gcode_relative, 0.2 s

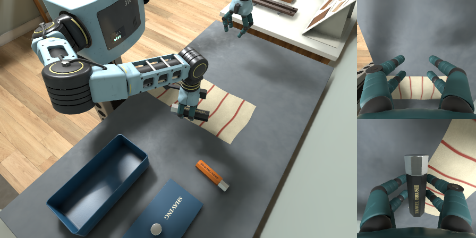R 457 -103 92, 0 0 -100, -27 96 0, 32, tips 19 -24 130, 19 25 131, -19 25 131, -19 -24 131. L 440 319 171, 0 0 -100, 99 -13 0, 47, tips 19 32 131, 19 -31 131, -19 -31 131, -19 31 131. Base. Camera 656 -511 718, -28 48 -83, 86 52 1

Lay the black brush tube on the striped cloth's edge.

T1 G91 G1 X-13.2 Y31.9 Z0.1 A0.3 B0.2 C12.1 S17.3
T2 G91 G1 X-0.7 Y0.4 Z0.1 A0.0 B0.0 C0.9 S45.0
T2 M100 (index) 0.0 -1.5 1.2
T2 M100 (middle) 0.0 -1.5 1.2
T2 M100 (ring) 0.0 0.6 0.2
